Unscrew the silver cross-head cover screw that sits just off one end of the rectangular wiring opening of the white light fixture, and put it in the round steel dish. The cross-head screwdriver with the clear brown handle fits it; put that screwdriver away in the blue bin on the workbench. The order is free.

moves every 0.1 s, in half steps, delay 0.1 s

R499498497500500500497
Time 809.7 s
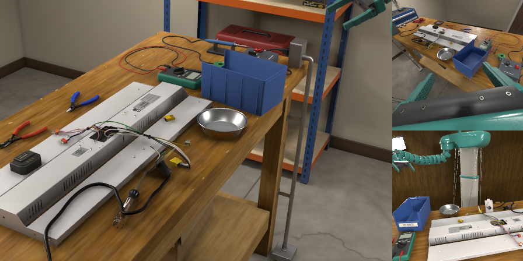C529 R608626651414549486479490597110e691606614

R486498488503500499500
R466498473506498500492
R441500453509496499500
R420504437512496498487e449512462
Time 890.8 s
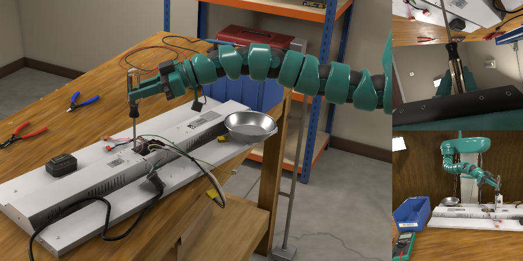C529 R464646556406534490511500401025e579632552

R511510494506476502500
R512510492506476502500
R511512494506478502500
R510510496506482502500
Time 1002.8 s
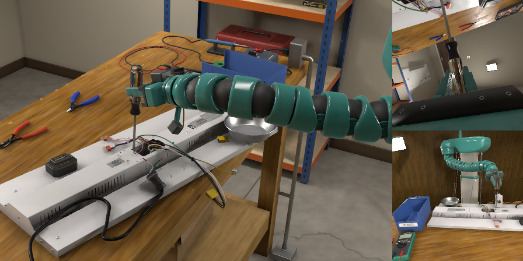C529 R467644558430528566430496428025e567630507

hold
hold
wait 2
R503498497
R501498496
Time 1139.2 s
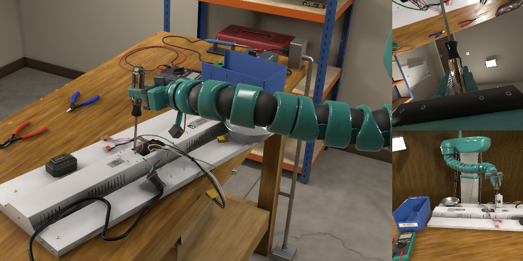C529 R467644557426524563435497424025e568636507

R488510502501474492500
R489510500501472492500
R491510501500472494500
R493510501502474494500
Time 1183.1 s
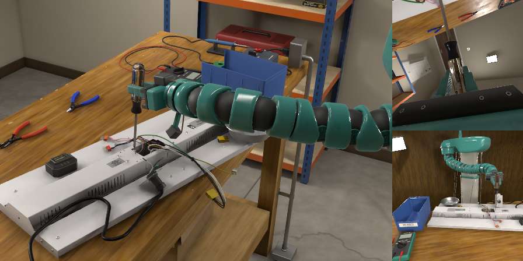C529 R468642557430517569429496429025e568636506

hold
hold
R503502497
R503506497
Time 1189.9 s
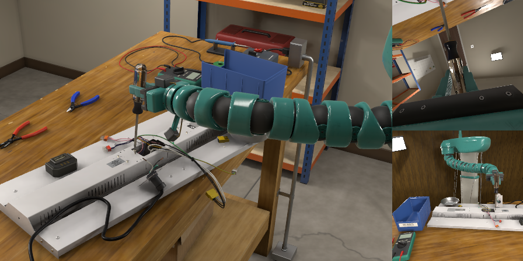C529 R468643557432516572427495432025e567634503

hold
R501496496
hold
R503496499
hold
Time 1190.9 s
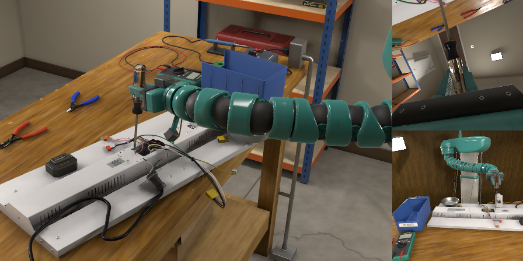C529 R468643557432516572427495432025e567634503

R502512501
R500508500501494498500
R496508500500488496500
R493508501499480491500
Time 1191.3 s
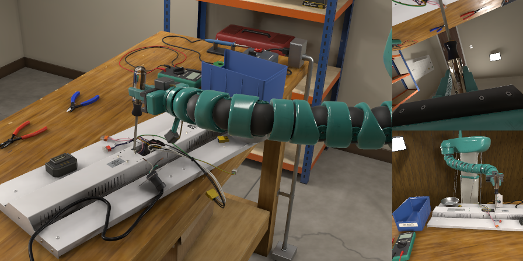C529 R468644557430516570429496430025e568635504

R489510500500476489500e515518521
R489510500502472490500e517506522
R489510500502472490500e514494523
R491508501502474490500
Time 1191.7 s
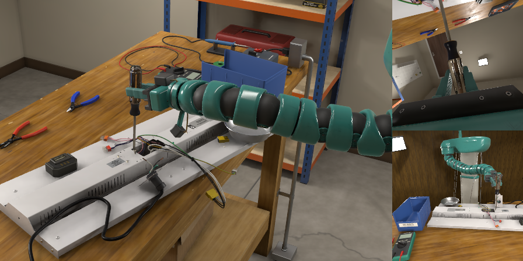C529 R465644557420520556443498418025e570638508

R491508501501474492500
R496508500500478494500e507448509
R501508503500484496500e506446511
R501508503500486494500
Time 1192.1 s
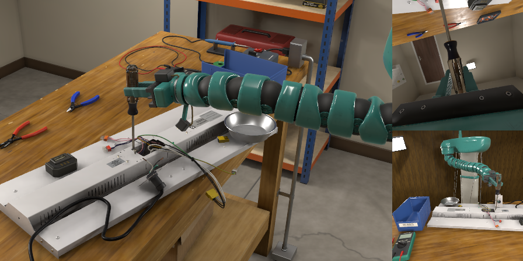C529 R464644558412522542457499410025e573631512

R502510501500486494500
R500510496500484494500
R501508498500484494500
R502506501500482494500e502448553
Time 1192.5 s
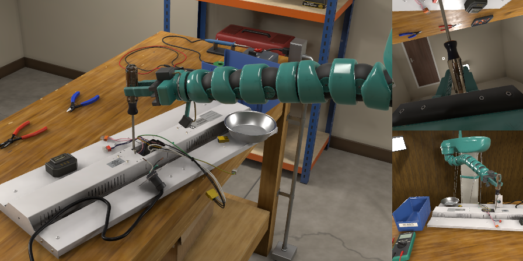C529 R463644558408522533466500406025e573617517

R503506499500482496500
R501506496500480496500e502476548
R503506497501480496500
R504506495501482498500e501492539
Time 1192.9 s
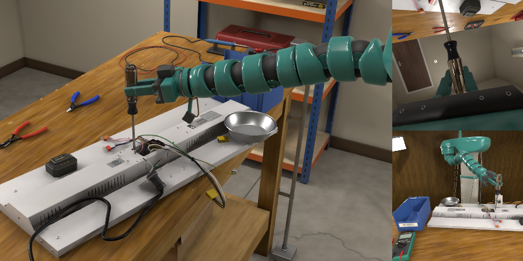C529 R463644558405524521478500402025e573609526

R504506495501482498500e504498534
R503506497501482498500
R505506498501482498500
R506506496503482499500
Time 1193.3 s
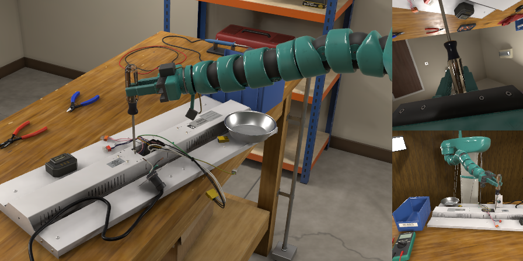C529 R463644557403523509491499400025e574607534

R506506496502482501500
R507506494501480503500
R509506495502480501500
R509506495502480501500
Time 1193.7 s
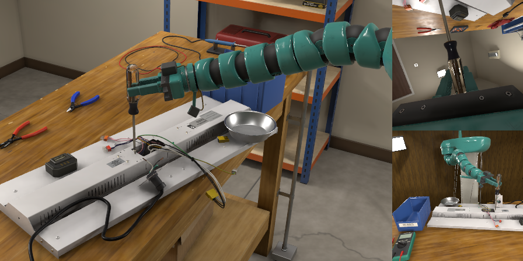C529 R464644557402521496504499400025e574606542

R509506493504480501500
R511506494503478503500
R512506492505476504500
R513506494505476504500
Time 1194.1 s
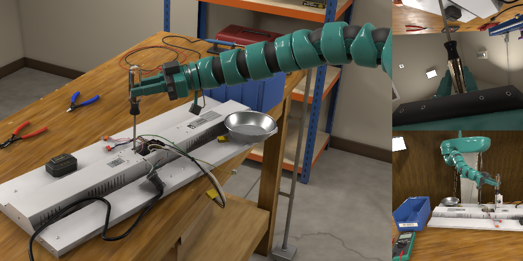C529 R465644556403518482519501402025e575609550

R514506493505476504500
R513506494505478504500
R513506494503484503500
R509508495
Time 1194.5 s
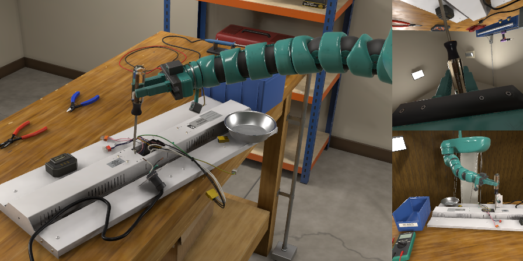C529 R467644555407514467534504406025e577617557

hold
hold
hold
R507504499501500496500
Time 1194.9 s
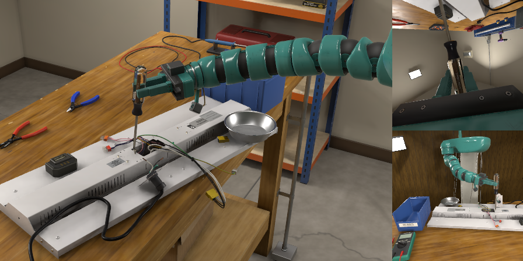C529 R468644555407514466535505407025e577619559

R512502498e501482496
R510494497e502476494
R504486495501502498500
R490486498498516495500
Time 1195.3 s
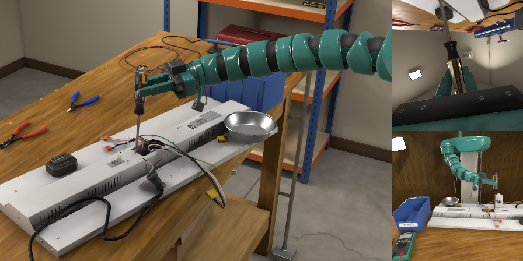C529 R469644555407515466535505406025e578615558

R480484503497530492500
R482496497497532490500
R490500498499528493500
R493498501498526495500e495490448
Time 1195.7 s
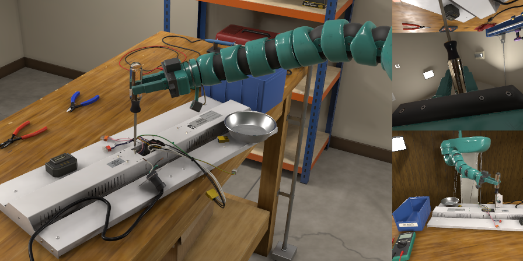C529 R465642556403520483518502402025e576607551

R497500503498526495500e497504443
R497502501500526496500
R497502501500524496500
R495498502499528497500
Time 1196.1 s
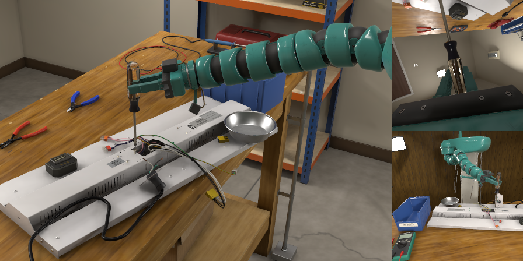C529 R464642556403523500501500400025e575606540

R496498505501540498500
R499498502501550498500
R506500500502556501500
R511494500502558505500e486572380
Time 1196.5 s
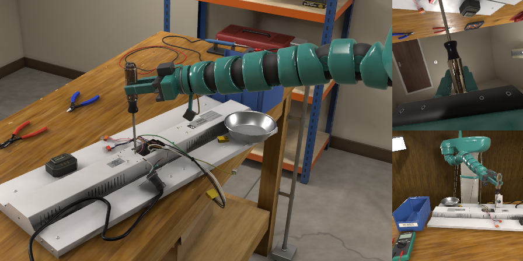C529 R463643558407525527472500404025e574609525

R518496499503558510500
R519492497503554514500
R520496493501546513500e479566451
R520500493501536513500e480540470
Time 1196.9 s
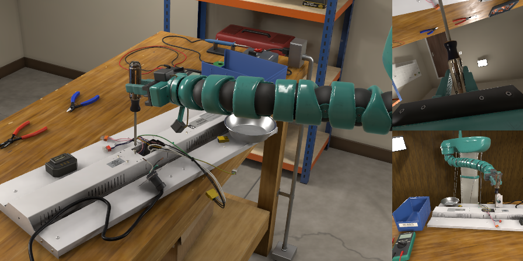C529 R466642558423520561438499422025e570624505

R517500496503526510500e486522488
R512496498
R506494500499504502500
hold
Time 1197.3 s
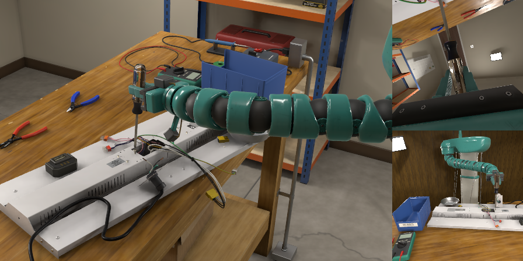C529 R468642557432515572427496432025e567630501

R503496499
hold
R501500496501500503500
R501506496
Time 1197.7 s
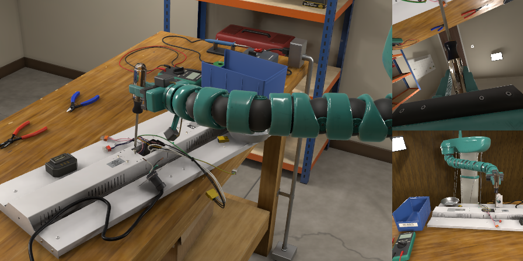C529 R468642557432516572427495432025e567629501

R501510498
R502512501
R500510500501494498500
R496506499500486496500
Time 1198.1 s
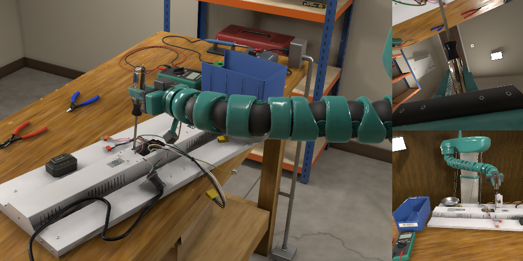C529 R468644557432514572427495432025e567632502

R492506499499480491500
R491506501500476489500
R493506501500474489500
R493506501499474491500
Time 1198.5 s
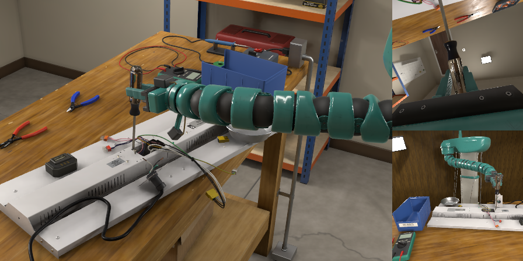C529 R466644557422517561438498421025e569629504

R493506501499474491500
R496508500499474493500
R498508499500474494500
R499508497500476494500
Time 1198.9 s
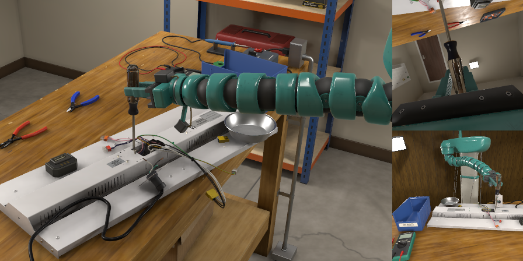C529 R464644558413521545454499411025e571621510

R499508497500478496500
R501508498500480496500
R500508500500480496500
R500508500501482496500
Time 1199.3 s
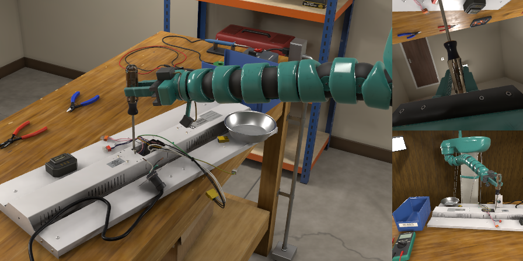C529 R463644557408523531468500405025e573616517

R503508499501482498500
R503508497501482498500
R503508499501482498500
R503508497501482498500
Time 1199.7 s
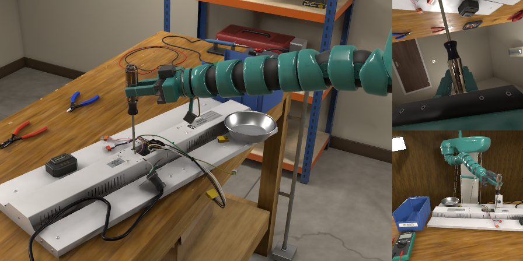C529 R463644557404523519481499402025e574613525

R503506497501482498500
R503506497503482499500
R505506498503484499500
R505506498502484501500e503506529
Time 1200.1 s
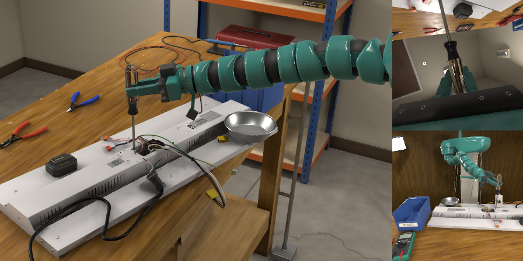C529 R463644557403523507493499400025e575610533

R506506496502482501500
R508506497502482501500e503514529
R508506497502480501500
R508506497504480501500e505526526
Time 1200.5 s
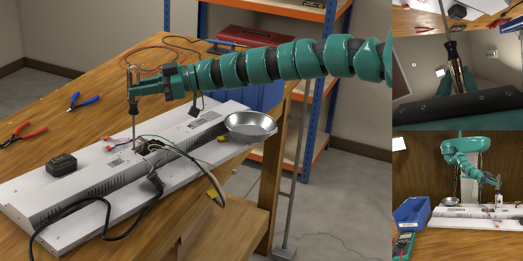C529 R464644556402521494506500400025e575611539

R510506496503478503500e505538524
R511506494503478503500e505540526
R513506494505476504500e505534536
R515506495505476504500e504534543
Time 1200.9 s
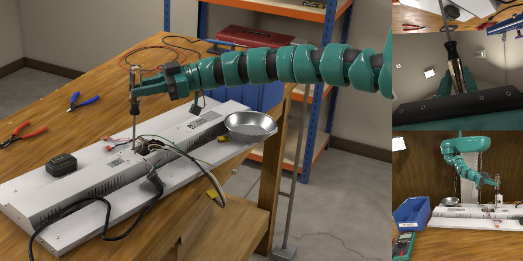C529 R466644556404517479521501402025e576618545

R513506494505478504500
R513506494506482502500
R510506496504490501500
hold
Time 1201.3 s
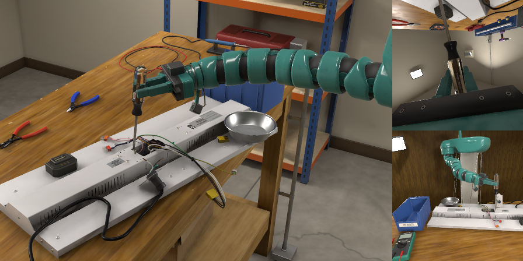C529 R468644555407513466535505406025e577626553

hold
R507504499
R511500500
R509494499
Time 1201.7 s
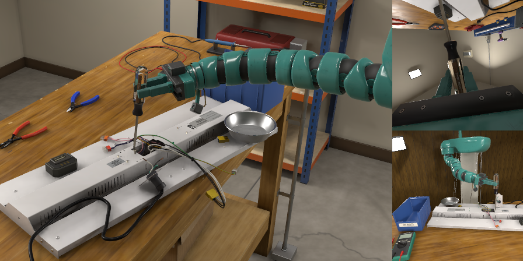C529 R468644555407513466535505407025e578627553

R503486499501502496500
R489484500499516493500
R478490502496532490500e490470440
R476498501496546490500e492474408
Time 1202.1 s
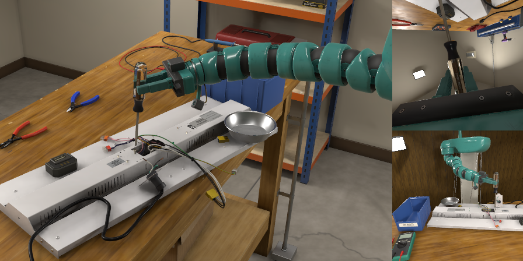C529 R467642556405517472529503404025e578620551

R481496505497556490500e491466399
R488500504497562490500e490466390
R494502504499568493500e484484384
R501500503501574498500
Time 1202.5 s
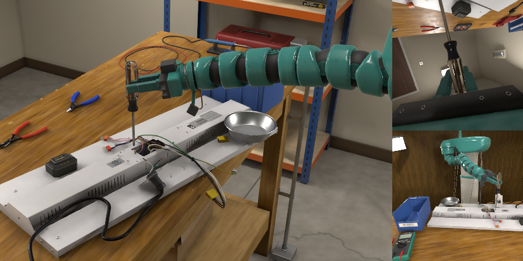C529 R463642557403523510490500401025e575614532

R510496502502572505500
R520496499503568510500e472540398
R524498499502560512500
R524504495500548511500
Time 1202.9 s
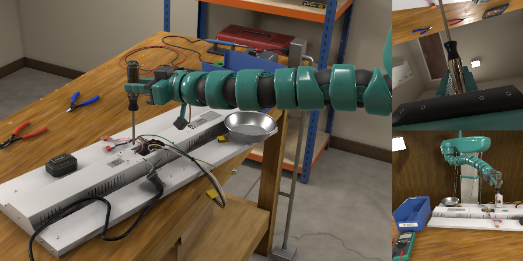C529 R465642558418520554445500417025e571617509

R521504496499536513500
R516504498501524509500
R510500497500512504500
hold
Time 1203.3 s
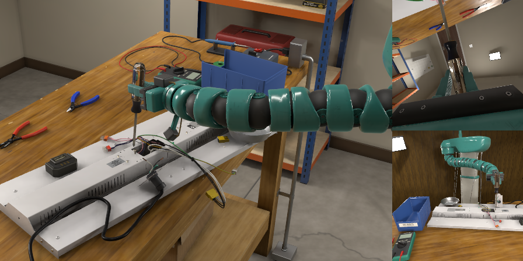C529 R468642557431514571428496431025e567625501

hold
hold
hold
R503502497
R503506497
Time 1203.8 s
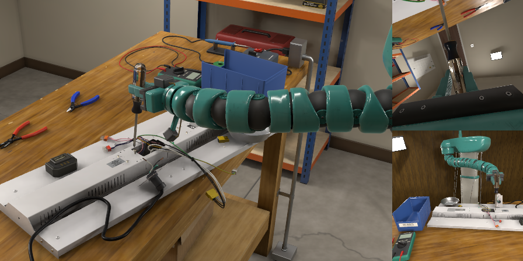C529 R468642557432515572427496432025e566625501

R505510498
R503512499
R498506499499494497500
R495506502500488496500
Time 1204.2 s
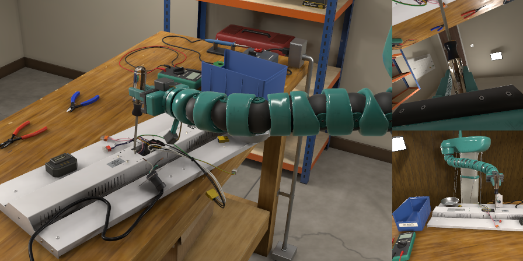C529 R468644557432514572427496432025e566627501

R491506501499480493500
R491506501499476491500
R491506501499474491500
R491506501499472491500
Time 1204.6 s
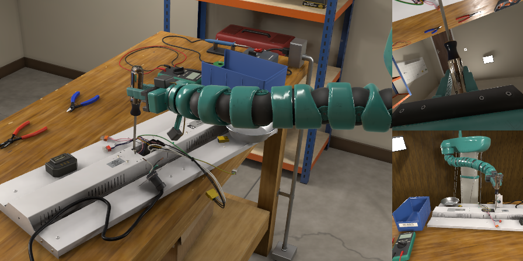C529 R466644557424517562436497423025e568624503

R491506501499472491500
R494506500501474492500
R496508499500476494500
R498508499500476494500
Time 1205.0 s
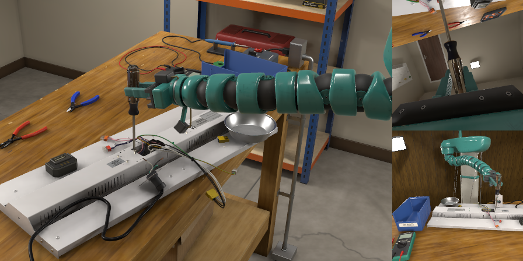C529 R464644557414521547452499412025e571619510

R498508499500478494500
R499508502500480496500
R499508502500482496500
R500508500501482496500
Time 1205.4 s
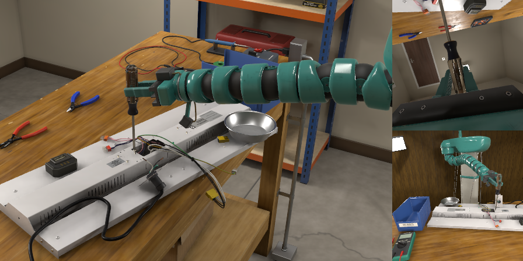C529 R463644557408523532467499406025e573616517

R501508498503482497500
R503506499501482498500
R502506501501482498500
R503506499503482497500
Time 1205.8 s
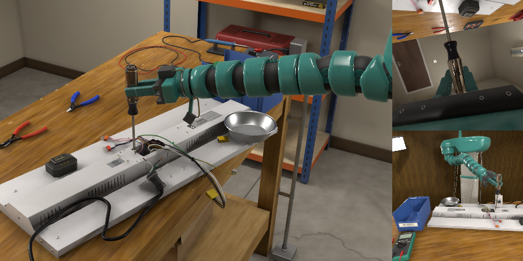C529 R463644557405523520479499402025e574614524

R503506499503482499500
R503506499503482499500
R504506500503484499500e504506527
R505506498503484499500
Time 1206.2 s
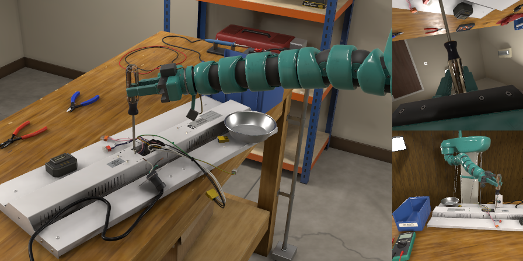C529 R464644557403523508492499400025e575614531

R505506498503482499500e504514527
R505506498504482500500
R507506499504482501500
R510506497504480501500
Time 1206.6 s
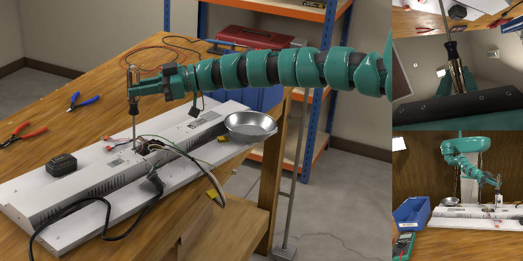C529 R464644556402521496504499400025e576617536

R508506497504478501500
R508506497506478502500
R512506496505476504500
R513506494507476505500
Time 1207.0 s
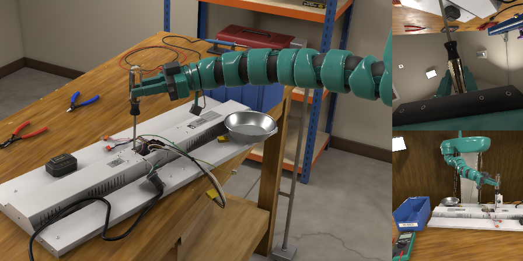C529 R465644556403518481519501402025e577621543

R512506496507478505500
R512506496506482502500
R509506499504490501500
R505506498
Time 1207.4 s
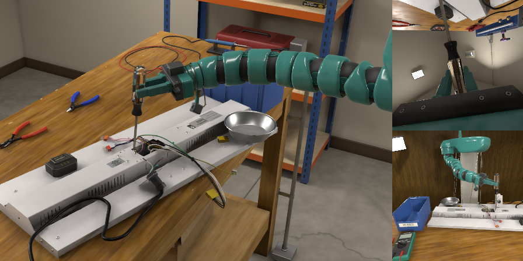C529 R468644555407514467534504406025e578628552

hold
hold
hold
R506504502e503498499
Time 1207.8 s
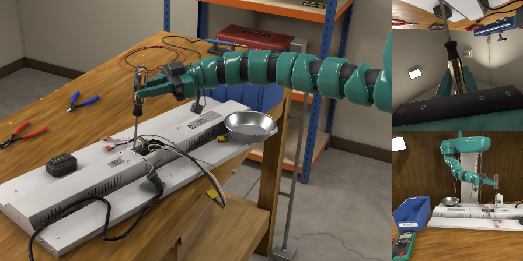C529 R468644554407513466535505407025e578629553

R507502503e501498498
R507494503e499484497
R502486501502502494500e498470495
R489484500499516493500
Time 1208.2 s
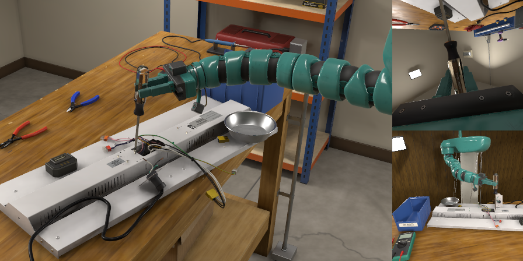C529 R469644555407514466535505407025e579629553

R478488500497532490500
R478494500496546490500
R482498501496552490500
R488500504497558490500e490454401
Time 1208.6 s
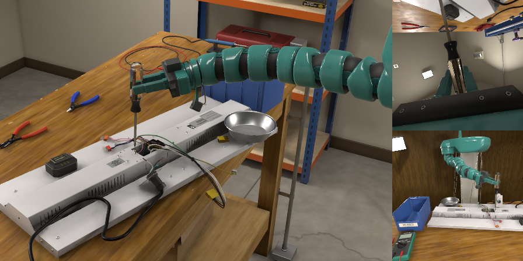C529 R465642556403519484517501401025e577620542

R493498506499564493500e488474392
R500498504501572496500
R508494501503572503500
R517494500503568510500e472530398
